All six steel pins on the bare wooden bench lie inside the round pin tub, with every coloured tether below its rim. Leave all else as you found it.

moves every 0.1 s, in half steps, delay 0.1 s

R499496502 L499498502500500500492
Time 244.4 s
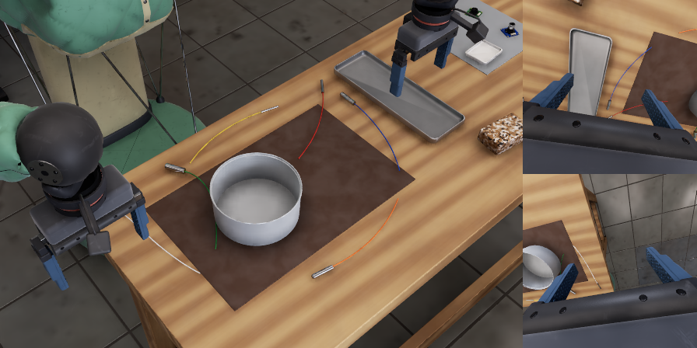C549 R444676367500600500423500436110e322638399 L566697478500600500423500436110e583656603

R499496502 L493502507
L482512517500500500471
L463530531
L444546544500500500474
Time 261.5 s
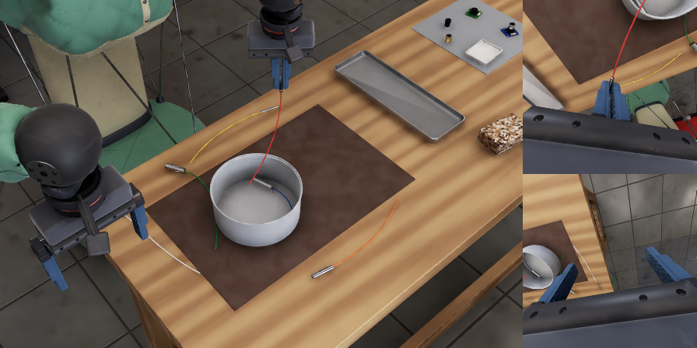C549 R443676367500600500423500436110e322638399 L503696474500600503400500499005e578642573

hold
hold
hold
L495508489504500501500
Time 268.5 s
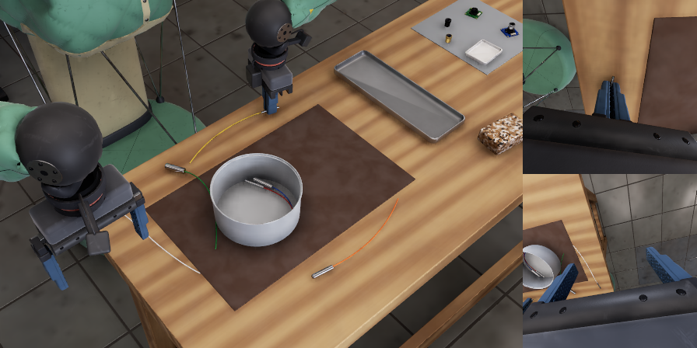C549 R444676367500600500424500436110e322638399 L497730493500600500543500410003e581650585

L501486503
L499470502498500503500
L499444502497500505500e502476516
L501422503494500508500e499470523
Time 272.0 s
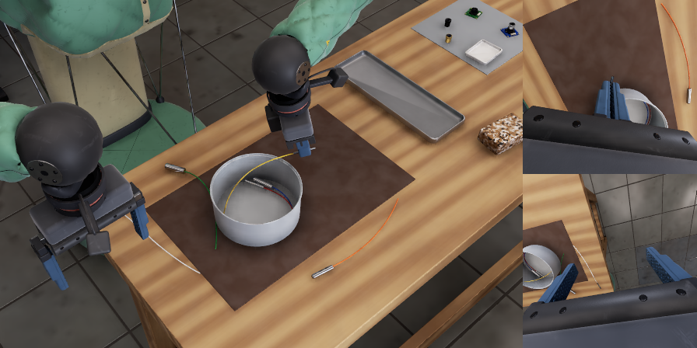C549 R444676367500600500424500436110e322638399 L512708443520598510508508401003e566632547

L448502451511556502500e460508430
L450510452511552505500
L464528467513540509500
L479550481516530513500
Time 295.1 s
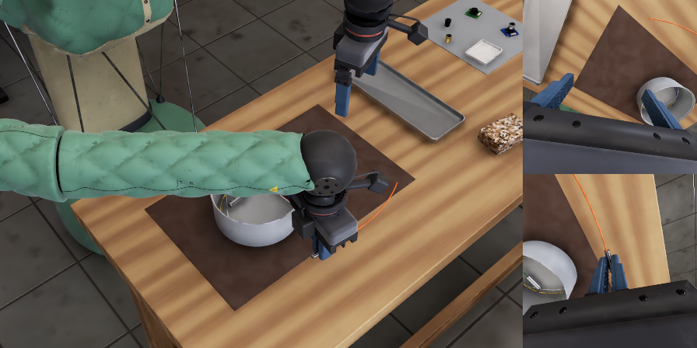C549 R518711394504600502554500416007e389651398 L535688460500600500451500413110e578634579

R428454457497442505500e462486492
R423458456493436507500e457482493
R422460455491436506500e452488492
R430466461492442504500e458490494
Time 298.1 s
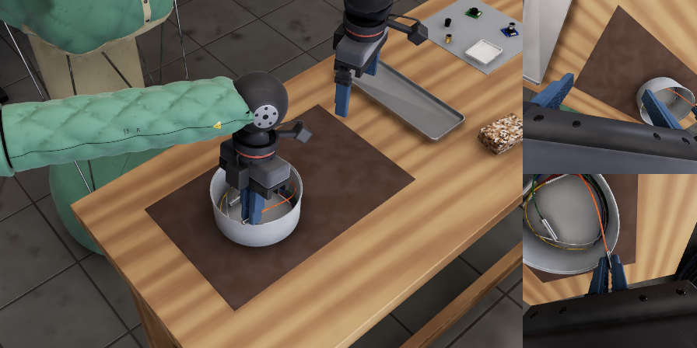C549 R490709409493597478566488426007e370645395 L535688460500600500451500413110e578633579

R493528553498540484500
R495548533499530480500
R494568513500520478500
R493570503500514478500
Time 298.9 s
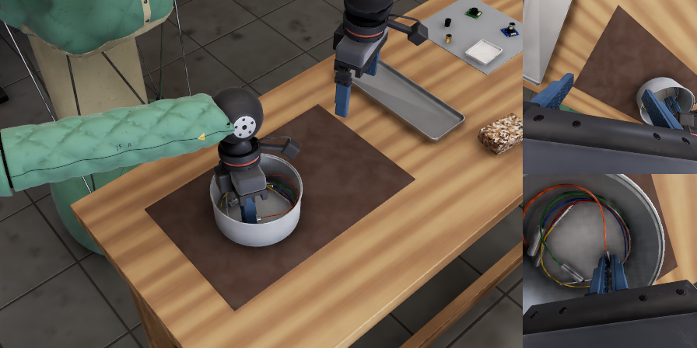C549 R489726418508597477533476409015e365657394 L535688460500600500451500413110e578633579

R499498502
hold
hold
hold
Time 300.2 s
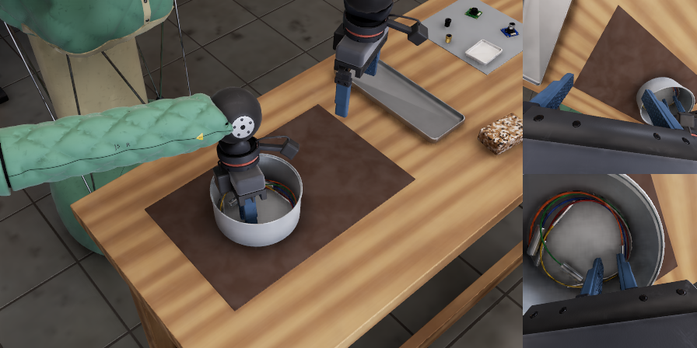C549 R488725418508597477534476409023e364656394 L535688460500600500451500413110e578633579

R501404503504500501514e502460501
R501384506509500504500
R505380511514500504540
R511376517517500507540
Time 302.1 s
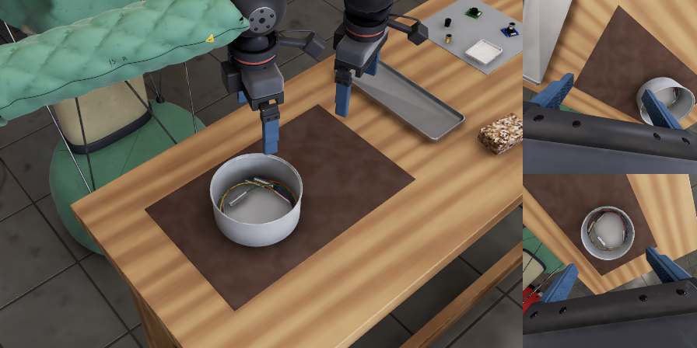C549 R493673425500600500535500406110e371635397 L535688460500600500451500413110e578633579

done
